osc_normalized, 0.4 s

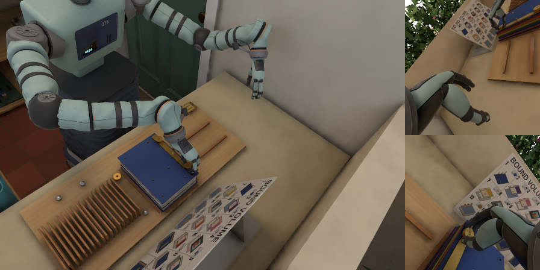R 663 -144 99, 0 0 -100, 99 -15 0, 16, tips 13 25 104, 20 52 105, 5 54 105. L 667 229 167, 0 0 -100, -73 68 0, 60, tips 13 -3 104, 18 -76 105, 4 -76 105. Base. Camera 913 -549 858, -29 55 -78, 81 58 10

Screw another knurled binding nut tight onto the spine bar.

[-0.002, -0.001, 0.000, -0.002, 0.002, -0.249, 0.98, 0.000, 0.000, 0.000, 0.000, 0.000, 0.000, 0.000, 0.000, 0.000, -0.001, -0.003, 0.001, 0.000, 0.000, 0.000, -0.48, 0.000, 0.000, 0.000, 0.000, 0.000, 0.000, 0.000, 0.000, 0.000, 0.000, 0.000, 0.000]
